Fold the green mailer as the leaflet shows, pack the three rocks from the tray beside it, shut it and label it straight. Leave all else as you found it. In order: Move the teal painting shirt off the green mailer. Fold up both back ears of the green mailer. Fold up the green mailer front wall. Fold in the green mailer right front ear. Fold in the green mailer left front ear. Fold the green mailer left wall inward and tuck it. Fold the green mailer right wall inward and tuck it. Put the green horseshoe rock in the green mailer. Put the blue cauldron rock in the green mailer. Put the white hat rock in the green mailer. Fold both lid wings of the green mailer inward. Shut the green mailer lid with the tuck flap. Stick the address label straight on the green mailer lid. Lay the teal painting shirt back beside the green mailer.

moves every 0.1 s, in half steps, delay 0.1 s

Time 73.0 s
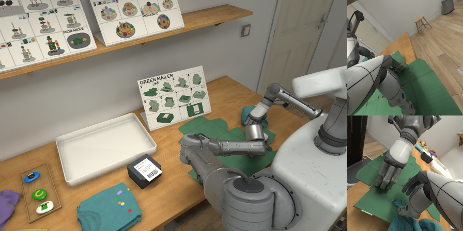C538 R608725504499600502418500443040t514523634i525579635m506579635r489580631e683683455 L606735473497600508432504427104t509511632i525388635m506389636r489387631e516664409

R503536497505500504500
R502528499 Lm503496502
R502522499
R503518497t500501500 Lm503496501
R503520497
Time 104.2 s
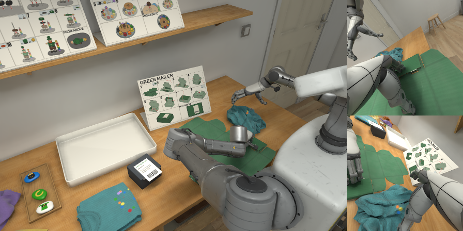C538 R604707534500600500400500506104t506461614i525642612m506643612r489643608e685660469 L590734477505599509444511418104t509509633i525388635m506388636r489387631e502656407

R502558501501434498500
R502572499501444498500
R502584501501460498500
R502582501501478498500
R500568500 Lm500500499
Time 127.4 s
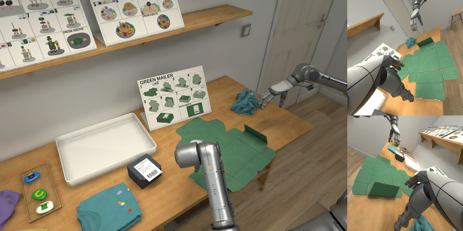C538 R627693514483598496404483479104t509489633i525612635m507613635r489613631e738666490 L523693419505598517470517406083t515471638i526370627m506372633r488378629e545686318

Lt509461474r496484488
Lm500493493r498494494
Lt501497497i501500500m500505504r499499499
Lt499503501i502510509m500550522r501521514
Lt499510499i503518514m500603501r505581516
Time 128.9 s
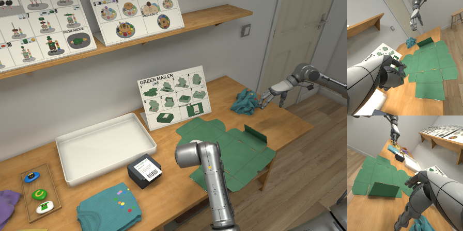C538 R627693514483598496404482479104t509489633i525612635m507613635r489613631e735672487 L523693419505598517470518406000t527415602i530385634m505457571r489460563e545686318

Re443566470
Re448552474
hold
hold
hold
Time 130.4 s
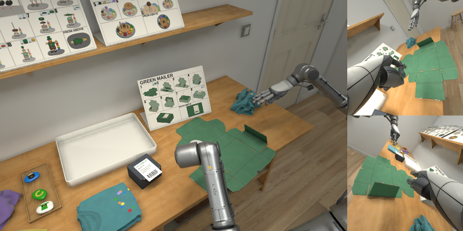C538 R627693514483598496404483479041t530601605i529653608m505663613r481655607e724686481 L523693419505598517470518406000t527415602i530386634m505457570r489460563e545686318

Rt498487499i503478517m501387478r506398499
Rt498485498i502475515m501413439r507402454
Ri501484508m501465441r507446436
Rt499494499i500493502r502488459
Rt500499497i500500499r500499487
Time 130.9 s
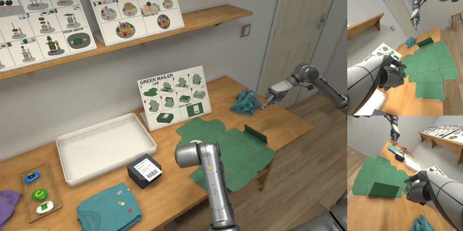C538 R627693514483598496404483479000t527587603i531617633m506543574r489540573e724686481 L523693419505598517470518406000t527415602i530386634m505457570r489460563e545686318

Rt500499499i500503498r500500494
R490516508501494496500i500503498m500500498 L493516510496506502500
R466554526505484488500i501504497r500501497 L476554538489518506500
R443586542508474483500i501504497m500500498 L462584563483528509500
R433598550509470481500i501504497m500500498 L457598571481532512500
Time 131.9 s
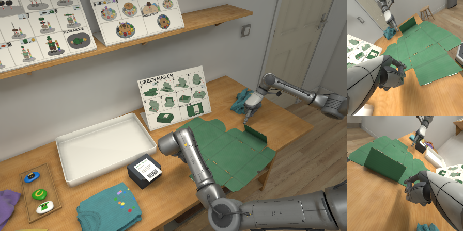C538 R607725529506600503415506447000t527585602i530615634m505544570r489541564e694677488 L509725440497600495439494421000t527415602i530386634m505457570r489460563e540677350

R485544508504492496500i501504497 L494544516
R494534497 L502534507499502504500
R498522493 L506522503
R500512494i500504497 L507510501
Ri500504497 L504504498i501496497
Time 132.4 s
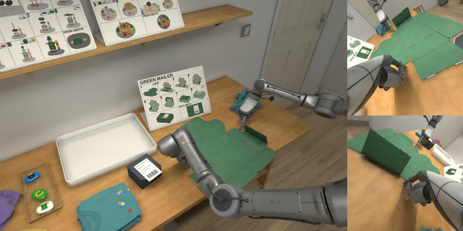C538 R604735531508599505418510443000t527585602i531615634m505544570r489541564e683675487 L508735444493599492435490425000t527415602i530386634m505457570r489460563e542675361

Ri501505496 Li501495497
Ri501505496 Li501494496
Ri501504496 Li502494496
R500502494i500503497 L506504500i501494495
R497502489i500501498 L511506502i501493494
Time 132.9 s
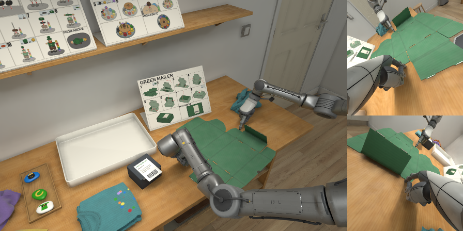C538 R604735531508600505418510443000t527585602i531619630m505544570r489541564e683675487 L508735444494600493435490425000t527415602i531385634m505457570r489460563e543675361

R498504487 L514506505500500500500i501493494
R500504492499500504500 L509506502503500497500i501493495
R503504497496500507500i502503499 L506506500507500495500i502489495
R501504499496500507500i502503500 L504504498507500495500i503488494
R501502499496500507500i502504499 L504502498507500495500i503487494
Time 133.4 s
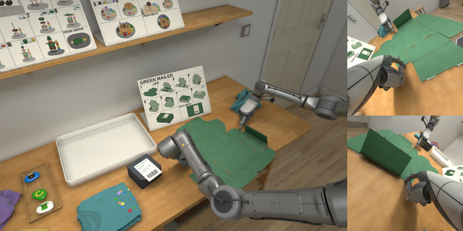C538 R604736530505600504418506443000t527585602i530616630m505544570r489541564e684677487 L509736445496600495434494425000t527415602i530384629m505457570r489460563e543676361

R503502497495500506500i501505500 L503500500505500494500i502492498
R501502496496500504500i501505499 L504498501505500494500
R500498494i501505500 L504494501
R500496494 L506492500i501494498
R500492494i501506499 L506490500i501491497
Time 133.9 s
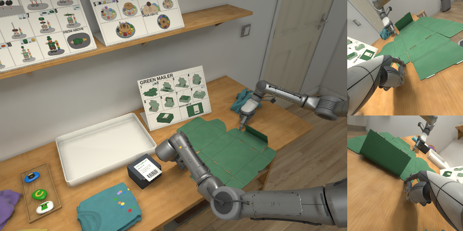C538 R604736530500600500418500443000t527585602i531613632m505544570r489541564e684677487 L509737445500600500434500425000t527415602i532382629m505457570r489460563e543676360

R500492494i501509497 L506490500
R498490496i501510497 L504488501i501492497
R497488494i501511496 L506486503i501493498
R497486494i501511496 L506486503
R497488494 L506488503i500494498
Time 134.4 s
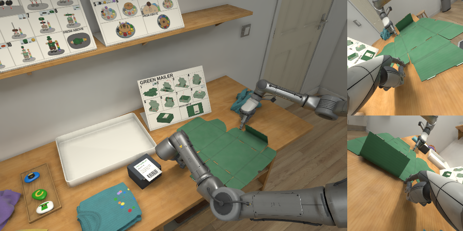C538 R604735530501600500418501443000t527585602i530613633m505544570r489541564e685677487 L509735445500600500434500425000t527415602i531382631m505457570r489460563e543676359

R495488493499500501500i501512495 L506488503
R495488493497500503500i502513495 L507488504503500500500
R497490494497500506500i502513495 L506488503506500497500i501492497
R498492493495500509500i502514494 L507492501508500494500
R497494492492500512500 L509494502511500491500
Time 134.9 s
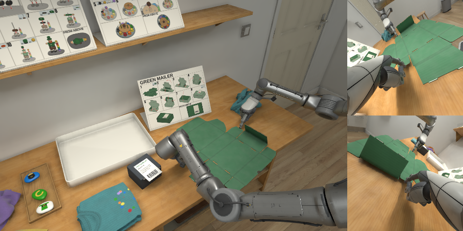C538 R603732530498600499418498443000t527585602i531616632m505544570r489541564e685677487 L510732445501600502434502425000t527415602i530385632m505457570r489460563e543676359

R495494493492500512500i502513494 L509496505512500489500i502489496
R494494492492500512500i502514493 L509494505511500488500
R491494489491500513500i502515493 L513494506511500488500i502487495
R488494486489500515500 L516492509514500488500i502486494
R488494486491500513500 L516496509512500489500i502485494
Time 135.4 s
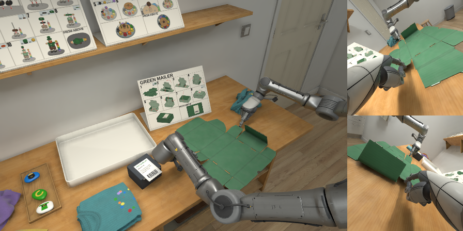C538 R602731529489599492419486443000t527585602i531616632m505544570r489541564e686677487 L511731446509599510435514425000t527415602i530387633m505457570r489460563e543677358

Li502484494
Ri501514494 L509504505i503482493
Ri501511495
Ri501505498 Li503485493
Ri501501500 L510510507497500503500i502488494
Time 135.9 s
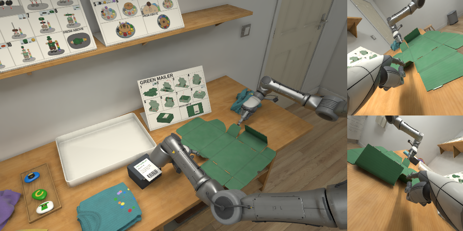C538 R601729527481597487420477444000t527585602i532633624m505544570r489541564e686677487 L511729447515597517436523427000t527415602i531377630m505457570r489460563e543677358

R490514491500500500500 L515516513499500501500i501496497
R478520485499500504500i499494504 L519522520504500498500
R466512475500500503500i499490506 L528514528i499506504
R460500467i497485509 L536500535499500501500i498512508
R456500460i496484509 L542496538i498517511
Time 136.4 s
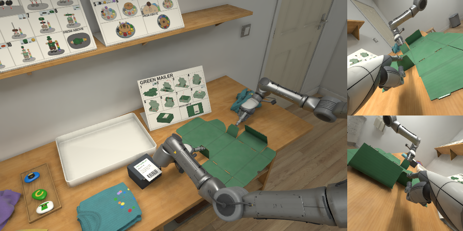C538 R597730525476596483422471445000t527585602i535639620m505544570r489541564e683678485 L516731451519596521437528428000t527415602i535356616m505457570r489460563e545678361

R456508460i496483509 L543502539i497518511
R457518461i495481509 L546512539i496519511
R460526464i495480508 L544520537i496519511
R466534469 L537530531i496520510
R473540476 L528538526i496520509
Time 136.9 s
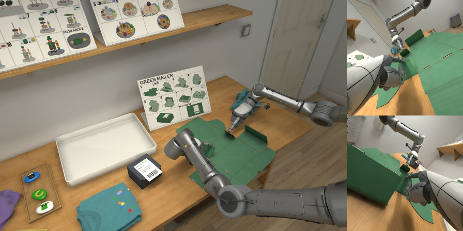C538 R584732513477596483422472445000t527585602i534632625m505544570r489541564e678681481 L528732462519596521436528428000t527415602i534368625m505457570r489460563e549681366

R484542485i494478508 L519540517i496520508
R491538492i494477508 L512536508i495521508
R504502501i496482505 L498500496i496519506
R519460509 L486458482i497514504
R534448525i500495501 L472448469i498511502
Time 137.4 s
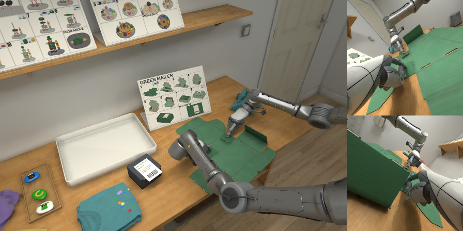C538 R581737511479596485421474445000t527585602i528608633m505544570r489541564e674683478 L530737465518596520436527428000t527415602i529391634m505457570r489460563e553682369

R544454537i501500501 L460456458i499507501
R553478543i502509499 L451478453i501495499
R552498544i502511498 L450498454i503487498
R537506531i502509498 L467506468i503484496
Ri501505499 Li502489497
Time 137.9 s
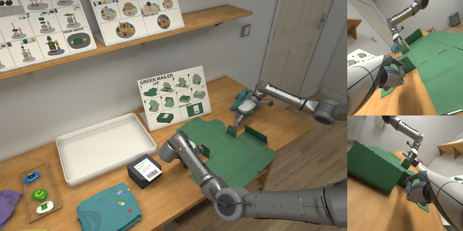C538 R593731521479597486421474445000t527585602i530615632m505544570r489541564e682681483 L519731455517596520436526427000t527415602i530389634m505457570r489460563e547680362

hold
R503498497500500500500 L503498497
R503498497
R501496499 L503494497
R503474497507502490500 L510456498497498503500
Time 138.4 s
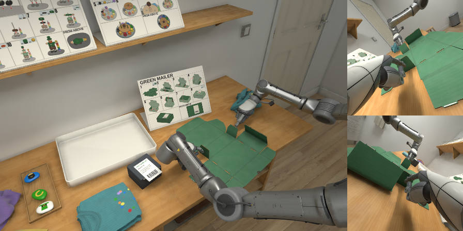C538 R594731522479597485421474445000t527585602i531619632m505544570r489541564e682680484 L518731454517596520436526427000t527415602i531381631m505457570r489460563e546679362

R505448491515506478500 L521408500493498505500
R512430484520508472500 L557398506481494515500
R516432479521508468500 L597422509467490524500
R524450471520510466500 L627450515459486530500
R533470457518510468500 L636466520456486533500
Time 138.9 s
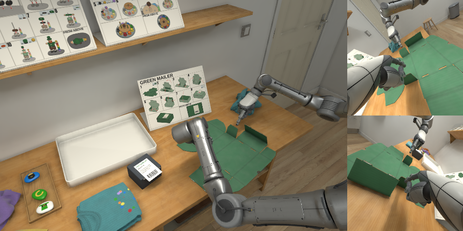C538 R597718520500600501415500448000t527585602i531618632m505544570r489541564e687678486 L532713455503600503439504421000t527415602i531381631m505457570r489460563e545680356

R541484451516510471500 L633496523460488529500
R547488451514510472500 L625526529467492524500
R553494456510510477500 L599554528474496517500
R559498465506510484500 L572570525481498512500
R564498474502510491500 L543574515486500509500
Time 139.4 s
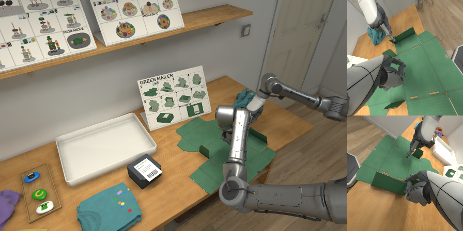C538 R610714509524596512413527458000t527585602i531619632m505544570r489541564e696680487 L561718461482594472449466421000t527414602i531381631m505457570r489460563e552681371

R565498476500510494500 L522564509490500508500
R565496476500512497500 L506544503
R567496474500512497500 L501524499
R571498448496520507500 L497518494
R574504416492528517500i501501499 L495524493i500498499
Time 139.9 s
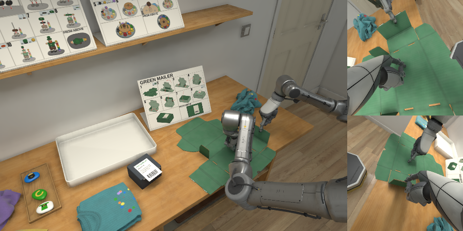C538 R626714503528595511411530467000t527585602i531619631m505544570r489541564e712684484 L565729463478592467450460423000t527414602i531383632m505457570r489459563e558684376

R556514391494536522500i501500500e591570415 L497524492
R528524380497542521500e560580398
R494532376498546517500e524584390 Li500496498
R474536374498546514500e496582383 Li501495498
R466540374499544516500e485580368
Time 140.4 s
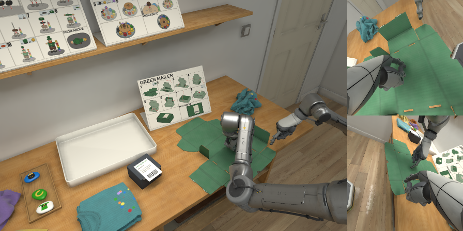C538 R635719472511599501401511503000t527585602i532619631m505544570r489541564e732701462 L566730463480593470449464422000t527414602i531384631m505457570r489459563e558684374

R468544374501542520500e491574349 Li500494498
R474552377506536529500e524558322
R483564382512530540500e561532296
R487576404518520546500e581502301 L500518494490500508500
R487586434519512547500 Li499494499
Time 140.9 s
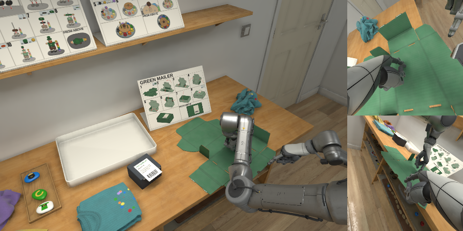C538 R628731444490599503406489534000t527585602i532619631m505544570r489541564e736717419 L565730463481593470449464422000t527414602i532383631m505457570r489459563e558685374

R488582465518506540500
R492572490514502532500
R494546503508500521500 Li500494498
R499522504
Li500493497
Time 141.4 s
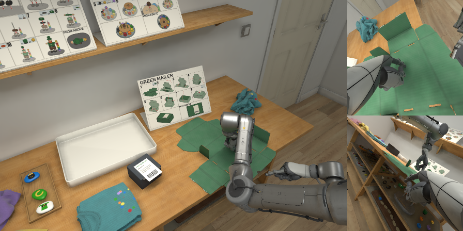C538 R624748436460590517417456536000t527585602i532619631m505544570r489541563e746713389 L565730463480593470449464422000t527414602i531383632m505457570r489459563e558684375

hold
Li500492497
hold
R499500501 Li500492497
R496502504 Li499491496
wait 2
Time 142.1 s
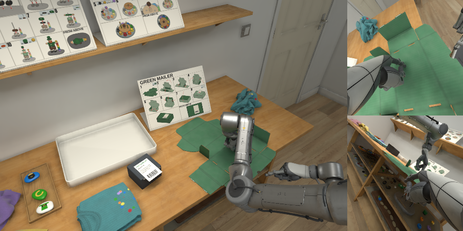C538 R624749436460590517418456536000t527585602i532619631m505544570r489541563e746713389 L565730463480593470449464422000t527414602i531383632m505457570r489459563e558684375

L498520496
Li500491496
R496500504
R482502516501498501500 Li499491496
R473502527502498504500
R476500527 Li499492497
